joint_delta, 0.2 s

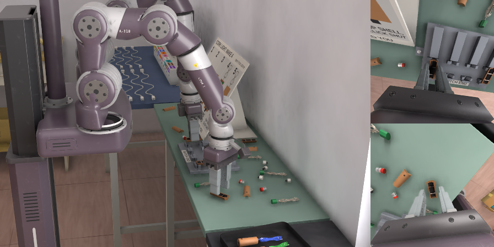R joints 11 -3 82 72 0 29 -141, 370 -251 34, 0 0 -100, -77 -64 0, 33. L joints -20 35 12 124 -21 4 -140, 367 87 49, 8 0 -100, 0 -100 0, 19. Torso joints 699. Base. Camera 34 -1517 722, 17 92 -36, 98 -18 0

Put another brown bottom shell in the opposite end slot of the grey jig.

L509542441530580484423497 B500500500
